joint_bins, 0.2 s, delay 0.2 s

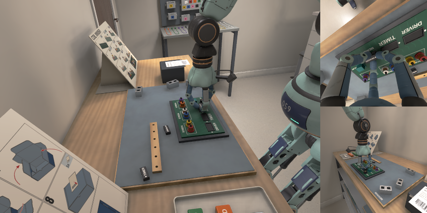R joints -2 25 118 -1 31 -28, 416 14 45, 0 0 -100, 86 51 0, 14, tips 0 -15 146, 13 7 146, -14 7 146. Torso joints 289. Base. Camera 567 591 417, -1 -85 -52, -99 7 -9

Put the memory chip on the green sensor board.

128 128 128 128 128 128 40 128 125 129 131 130 129 125 130 129 128 128 128 128
